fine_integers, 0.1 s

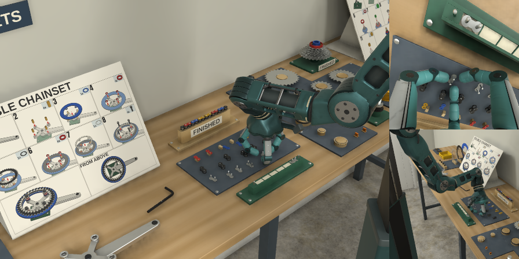R 304 299 -2, 0 0 -100, -63 77 0, 23, tips 0 -20 136, 17 10 136, -17 10 136. Base. Camera -808 364 843, 82 9 -56, 9 -100 -3
30368,29871,-205,-10553,29565,-1,2327,0,-1998,13637,1704,984,13642,-1744,1007,13647,0,0,0

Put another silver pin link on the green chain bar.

30373,29838,-307,-10554,29572,-21,1426,0,-1398,13638,1305,784,13643,-1343,707,13647,-33,0,-6
